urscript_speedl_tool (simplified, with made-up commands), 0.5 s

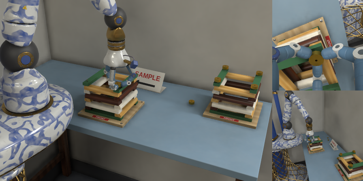R -68 514 1024, 0 100 0, -97 0 -22, 20, tips 0 -19 132, 14 8 132, -16 9 132. Base. Camera 1463, 0 46 89, 100 0 0

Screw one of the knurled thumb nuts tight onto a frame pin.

speedl(in_tool([0.000, 0.001, 0.006, 0.00, 0.00, 0.94]), a=5)
rq_move(247)
set_thumb([0.000, 0.000, 0.000])
set_index([-0.002, 0.000, -0.001])
set_middle([0.002, 0.000, 0.000])
set_base([0.000, 0.000, 0.000])
